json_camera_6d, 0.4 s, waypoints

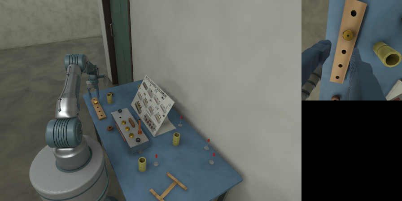R -447 -36 1556, -1 81 59, 90 -26 36, 44. Base. Camera 1009, 1 -80 -60
{"arm": {"position": [-0.447, -0.036, 1.556], "rotation": [-0.440, -0.533, 0.723, 0.898, -0.256, 0.358], "gripper": 0.044}, "base": [0.000, 0.000, 0.000]}

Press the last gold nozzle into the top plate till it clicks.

{"arm": {"position": [-0.463, -0.033, 1.577], "rotation": [-0.439, -0.541, 0.717, 0.898, -0.256, 0.357], "gripper": 0.044}, "base": [0.000, 0.000, 0.000]}
